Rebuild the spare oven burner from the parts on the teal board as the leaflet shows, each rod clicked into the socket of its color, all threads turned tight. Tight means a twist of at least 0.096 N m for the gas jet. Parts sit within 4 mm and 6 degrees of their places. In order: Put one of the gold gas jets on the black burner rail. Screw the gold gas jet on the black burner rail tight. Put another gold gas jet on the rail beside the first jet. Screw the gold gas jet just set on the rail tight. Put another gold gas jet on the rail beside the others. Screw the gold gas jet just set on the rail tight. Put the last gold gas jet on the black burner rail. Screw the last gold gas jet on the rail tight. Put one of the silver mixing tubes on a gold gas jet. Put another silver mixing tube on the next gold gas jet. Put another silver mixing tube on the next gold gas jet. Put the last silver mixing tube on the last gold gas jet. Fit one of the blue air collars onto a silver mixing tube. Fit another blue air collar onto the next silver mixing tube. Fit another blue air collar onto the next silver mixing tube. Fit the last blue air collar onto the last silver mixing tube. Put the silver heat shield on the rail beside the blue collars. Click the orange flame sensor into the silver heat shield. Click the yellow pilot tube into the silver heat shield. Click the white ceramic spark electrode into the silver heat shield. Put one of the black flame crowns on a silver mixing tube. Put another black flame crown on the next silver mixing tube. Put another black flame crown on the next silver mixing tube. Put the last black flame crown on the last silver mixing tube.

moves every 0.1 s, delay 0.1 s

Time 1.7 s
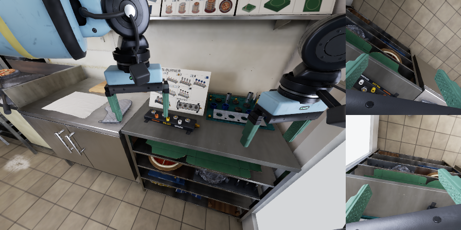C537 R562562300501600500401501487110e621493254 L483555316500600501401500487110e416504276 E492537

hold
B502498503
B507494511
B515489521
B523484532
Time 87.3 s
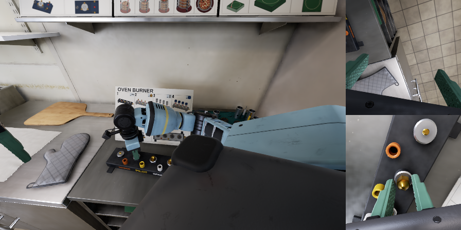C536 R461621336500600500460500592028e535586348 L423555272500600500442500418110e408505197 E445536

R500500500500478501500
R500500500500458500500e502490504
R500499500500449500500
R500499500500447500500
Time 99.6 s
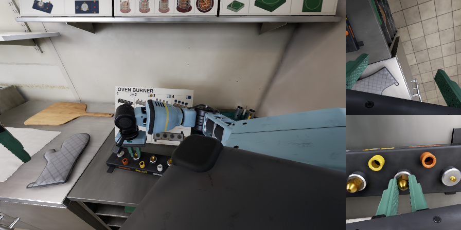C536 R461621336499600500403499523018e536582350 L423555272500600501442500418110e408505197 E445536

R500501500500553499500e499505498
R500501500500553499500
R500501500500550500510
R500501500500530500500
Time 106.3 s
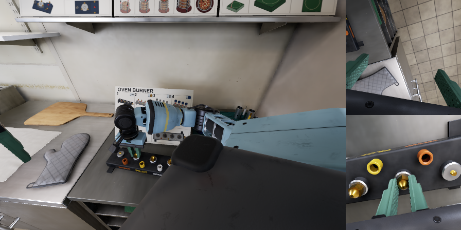C536 R461621336499600500401499516018e536581351 L423555272500600501442500418110e408505197 E445536

hold
hold
hold
R500493501
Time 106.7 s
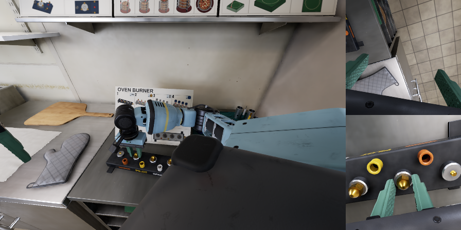C536 R461621336499600500401499515028e536581351 L423555272500600500442500418110e408505197 E445536

R500483501
R505477508500498500500e505481507
R514477518500496500500e515476509
R528481527501492500500
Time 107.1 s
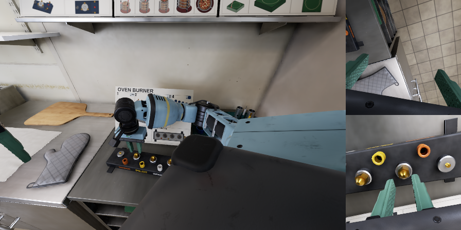C536 R464613340499600501401499512028e539574353 L423555272500600501442500418110e408505197 E445536

R542488532501488500500
R552493530501486500500
R558496522501484500500
R561498513502483500500
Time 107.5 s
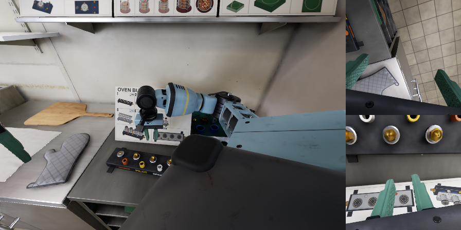C536 R485609352499600503400499491028e562566353 L423555272500600500442500418110e407505197 E445536

R563500508502482500500
R564501504501481500500
R563501500501480500500
R563501497502480500500e555447461
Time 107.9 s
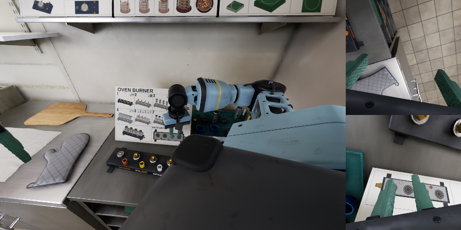C536 R513610354497600505407499463028e590548343 L423555272500600500442500418110e407505197 E445536

R563501495502479501500e549449453
R563501495502479501500e543453447
R564501494501479501500e536458444
R564501495501478501500e530467443
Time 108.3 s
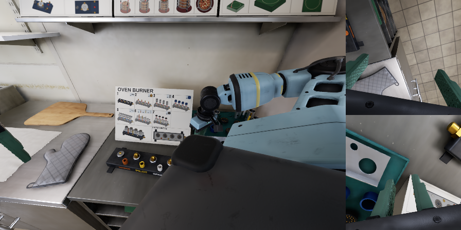C536 R540611351494600506423499436028e609527321 L423555272500600500442500418110e407505197 E445536

R564501497502478501500e524475444
R558502502501480501500e518486454
R551502510501481501500e512496468
R535504521501483501500e506505489
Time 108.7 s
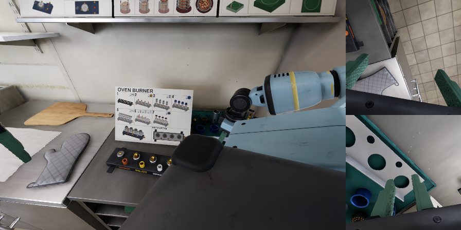C536 R565612352489599506446499416028e618520301 L423555272500600501442500418110e407505197 E445536

R517505533501485500500e500513511
R498506544501484500500
R483506553501482501500
R474508555500481501500
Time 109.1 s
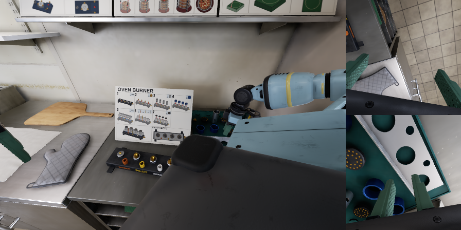C536 R567614370486599504469500405028e616528311 L424555272500600501442500418110e408505197 E445536

R469509554500482501500
R466509553501483501500
R464510552501483501500
R465511547501485501500
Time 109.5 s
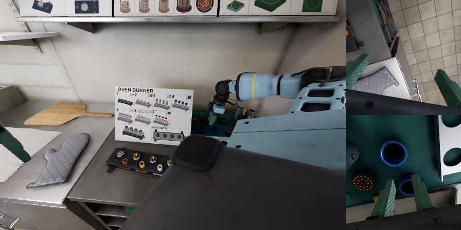C536 R553617394484599500495499400028e603541333 L423555272500600501442500418110e408505197 E445536

R468512542501488501500
R474512535501491501500
R479513527501495500500
R485513519501498500500
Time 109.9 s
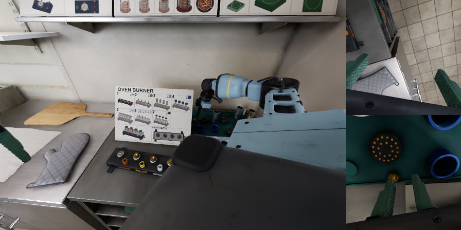C536 R541623409482598498510500400028e588552345 L424555272500600500442500418110e408505197 E445536

R490512512501499500500
R496508506
R499504502
hold
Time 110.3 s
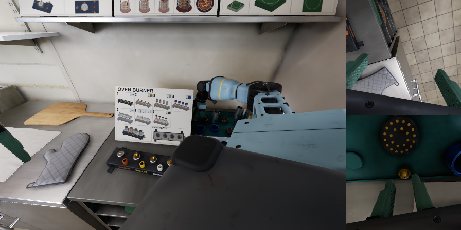C536 R538626413482598498511500401028e583555347 L424555272500600500442500418110e408505197 E445536

hold
R500500500500499500500
R501501499500491500500
R501502498500482500500
R502502498500478500500
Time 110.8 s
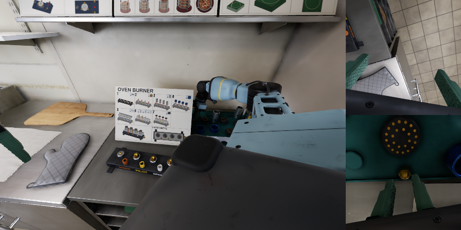C536 R539627412482598497520500402028e583556348 L423555272500600500442500418110e408505197 E445536

R501502498500479500500
R501504499500488500500
R500506499
R500509499
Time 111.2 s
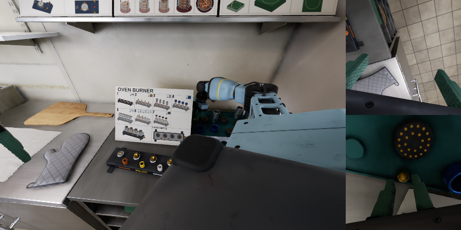C536 R539628412484598493542501409028e581557348 L424555272500600500442500418110e408505197 E445536

R500510500500500500500
R500508500
R500504500500500500472
hold
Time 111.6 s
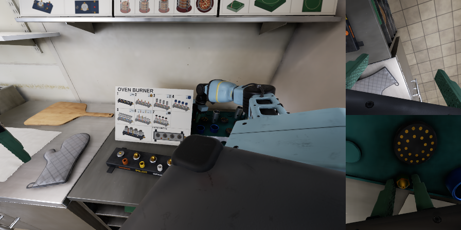C536 R539632412484598493543500410028e580558348 L424555272500600500442500418110e408505197 E445536

hold
hold
hold
hold
R502490497
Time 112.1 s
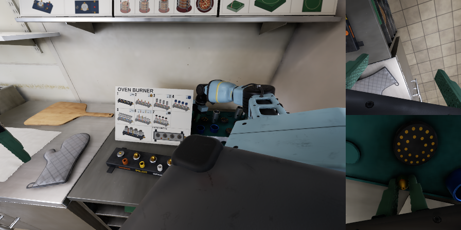C536 R539632412484598493543500410018e580558348 L423555272500600500442500418110e408505197 E445536

R504480491
R510477477500498500500
R516479463500495500500
R522481452499493500500e541472472
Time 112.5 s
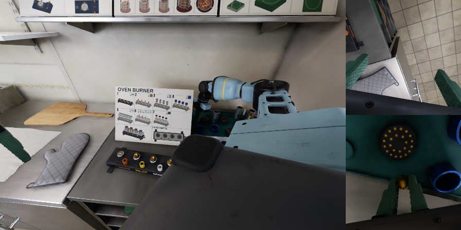C536 R543623402484599493546501411018e591549343 L424555272500600500442500418110e408505197 E445536

R524484444499492500500e541471466
R524487441499491501500e538471462
R523489439498490500500
R519489439499489500500
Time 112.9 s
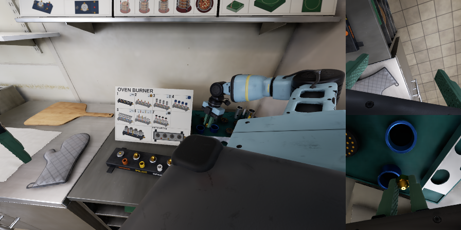C536 R553617377486599491557501418018e608537326 L424555272500600500442500418110e408505197 E445536

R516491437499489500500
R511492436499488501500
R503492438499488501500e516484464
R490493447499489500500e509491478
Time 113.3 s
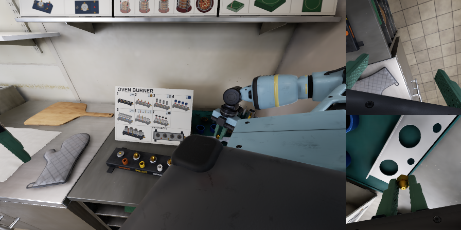C536 R558614350487598489570501429018e617527309 L423555272500600500442500418110e407505197 E445536

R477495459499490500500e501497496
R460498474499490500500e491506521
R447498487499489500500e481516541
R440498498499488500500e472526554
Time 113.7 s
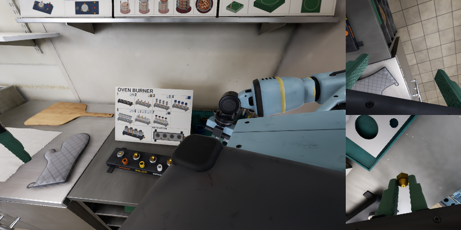C536 R542612337490599486581500441000e613530317 L423555272500600501442500418110e407505197 E445536

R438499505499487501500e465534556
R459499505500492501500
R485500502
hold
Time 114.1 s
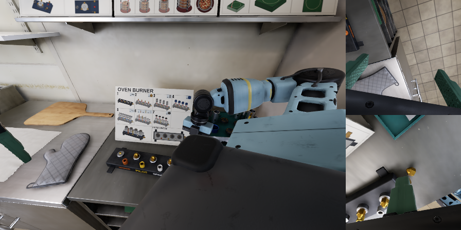C536 R525611339491598485587500451000e603539332 L423555272500600500442500418110e408505197 E445536

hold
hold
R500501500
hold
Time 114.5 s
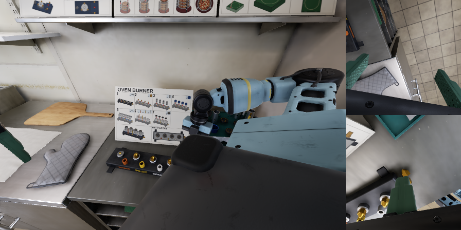C536 R525611339491598485587501451000e603539332 L423555272500600500442500418110e408505197 E445536

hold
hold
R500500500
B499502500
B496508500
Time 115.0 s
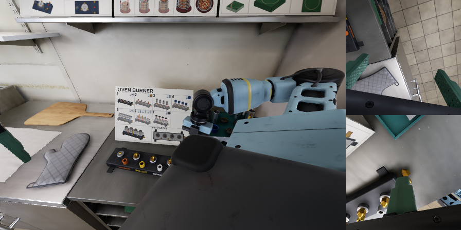C536 R525611339491598485587501451000e603539332 L423555272500600500442500418110e407505197 E445536

B491515501
B487522501
B483527501
B481531501
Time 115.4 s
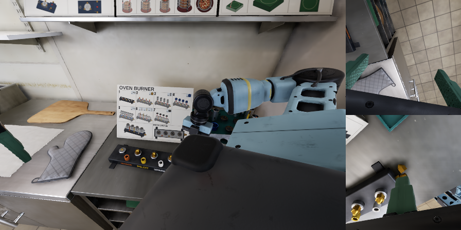C536 R525611339491598485587500451000e603539330 L423555272500600500442500418110e407505195 E445536

B481532502
B482532502
B483529502
B485525501
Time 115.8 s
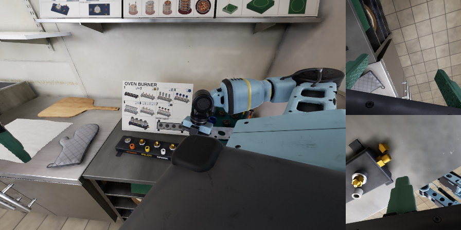C536 R525611339491598485587501451000e603539331 L423555272500600501442500418110e407505195 E445536

B489519501
B493512500
hold
hold
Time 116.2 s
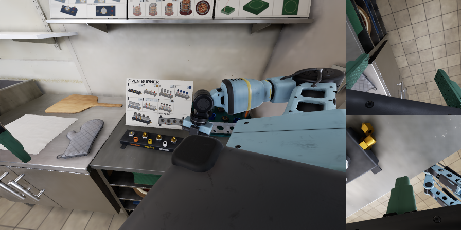C536 R525611339491598485587501451000e603539333 L423555272500600501442501418110e408505198 E445536

hold
hold
hold
hold
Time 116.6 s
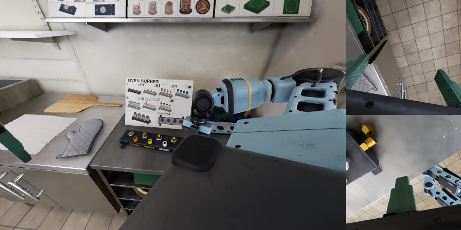C536 R525611339491598485587500451000e603539332 L423555272500600500442500418110e407505197 E445536

hold
hold
hold
hold
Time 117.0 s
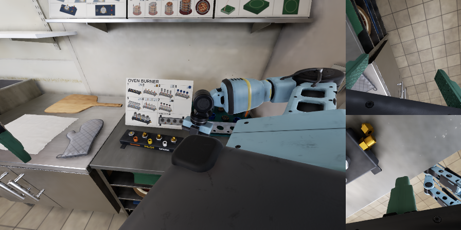C536 R525611339491598485587501451000e603539332 L423555272500600500442500418110e407505197 E445536

R501495507502498501510
R501492516504496502522
R502497528508492505500
R502505538512487507513
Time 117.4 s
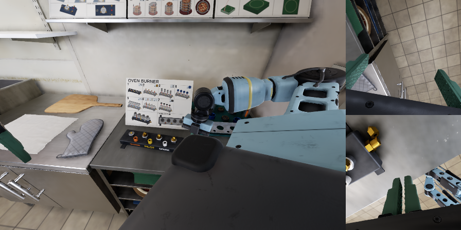C536 R525609344489599489589505455020e604538331 L423555272500600501442500418110e408505197 E445536

R502513539513485509500
R502520535513486510500
R502523525509490507500
R501523514505495504500
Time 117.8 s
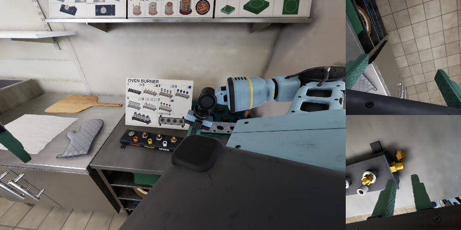C536 R526616359477597503594523476026e605538329 L423555272500600501442500418110e407505197 E445536

R500520506503498502500
R500514502
R500507501
hold
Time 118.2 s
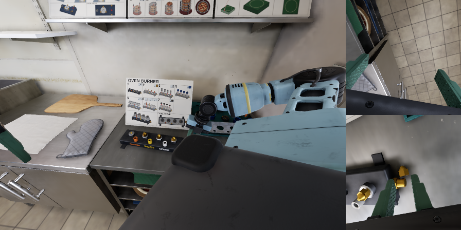C536 R526623362474597505594526480026e604539331 L423555272500600500442500418110e408505197 E445536

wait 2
R500501501
R499503502
R499504503
R499505502
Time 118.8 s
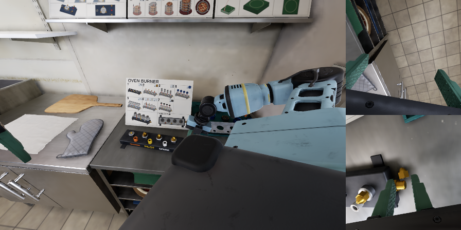C536 R526624363474596506594526480026e604539332 L423555272500600500442500418110e407505197 E445536

R498505501
R498505500
R499506500
R499506500
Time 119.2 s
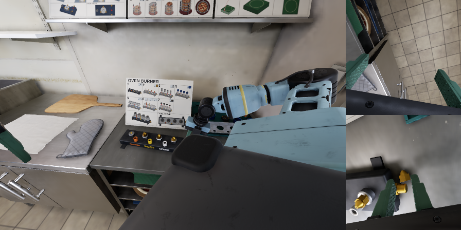C536 R525627363474597506594526480026e603540333 L423555272500600500442500418110e408505197 E445536

R499505500
R498505501
R498506501
R499506500
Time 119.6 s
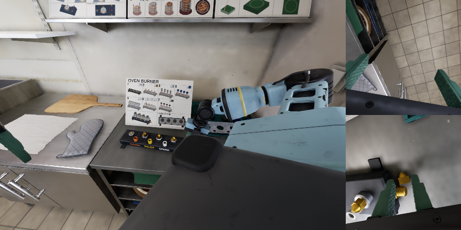C536 R524629363474596506594526480026e601541334 L423555272500600500442500418110e407505197 E445536

R499505500
R499505500
R499505500
R498506500
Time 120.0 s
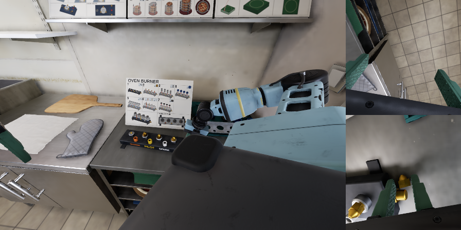C536 R524631363474596506594526480026e601542335 L423555272500600500442500418110e407505197 E445536

R498506500
R499505500
R500503501
R500502501
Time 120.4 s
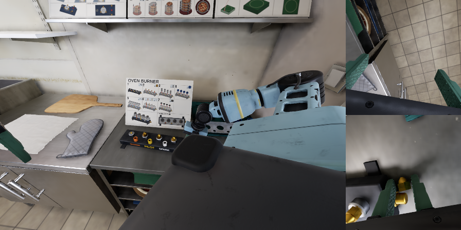C536 R523634364474596506594526480026e600543336 L423555272500600500442500418110e408505197 E445536

hold
hold
R499501500500500500474
hold
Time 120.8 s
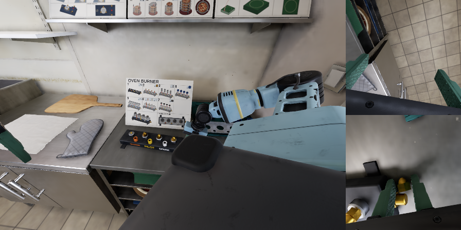C536 R523634364474597506594526480021e599543336 L423555272500600501442500418110e408505197 E445536

hold
R500501500
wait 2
R502500501
R505498502
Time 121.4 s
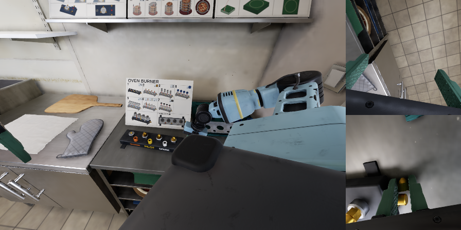C536 R523634364474596506594526480018e600543336 L423555272500600500442500418110e408505197 E445536

R508495502
R510491501500501500500e508496492
R513485500502505500500
R518481499504510498500
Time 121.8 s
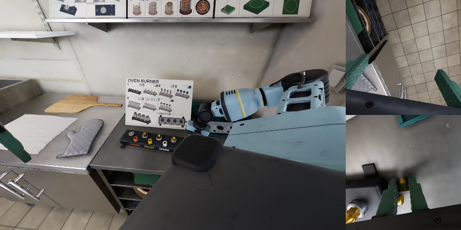C536 R527631364474596506594526479018e603540332 L423555272500600501442500418110e408505197 E445536

R528484498508520495500
R537490497511529493500e516485478
R542496496512534491500e512491483
R543500497512536490500e506497491
